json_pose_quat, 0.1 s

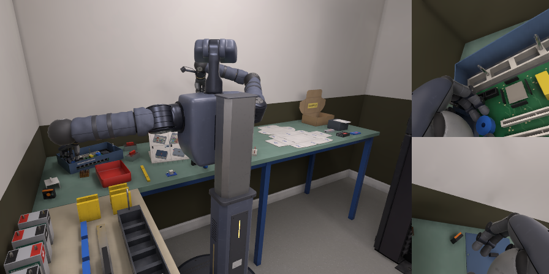R 561 -180 328, 0 1 -100, 88 -47 0, 29, tips 15 25 124, 24 69 125, 7 69 125, -10 40 66, -21 39 60. L 533 557 41, 0 0 -100, -84 -55 0, 24, tips 16 -27 124, 24 -67 125, 6 -66 125, -10 -40 66, -21 -39 59. Base. Camera -792 479 547, 84 -44 -31, -46 -89 1
{"right": {"position": [0.561, -0.180, 0.328], "rotation": [0.003, -0.858, -0.514, -0.002], "gripper": 0.029, "thumb": [0.015, 0.025, 0.124], "index": [0.024, 0.069, 0.125], "middle": [0.007, 0.069, 0.125], "ring": [-0.010, 0.040, 0.066], "little": [-0.021, 0.039, 0.060]}, "left": {"position": [0.533, 0.557, 0.041], "rotation": [0.002, -0.879, 0.476, -0.002], "gripper": 0.024, "thumb": [0.016, -0.027, 0.124], "index": [0.024, -0.067, 0.125], "middle": [0.006, -0.066, 0.125], "ring": [-0.010, -0.040, 0.066], "little": [-0.021, -0.039, 0.059]}, "base": [0.000, 0.000, 0.000]}

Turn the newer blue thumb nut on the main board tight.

{"right": {"position": [0.560, -0.180, 0.328], "thumb": [0.016, 0.025, 0.124], "ring": [-0.010, 0.041, 0.066]}, "left": {"rotation": [0.002, -0.849, 0.528, -0.001], "gripper": 0.019, "thumb": [0.015, -0.028, 0.124], "index": [0.024, -0.063, 0.125], "middle": [0.006, -0.064, 0.125], "little": [-0.021, -0.039, 0.060]}}
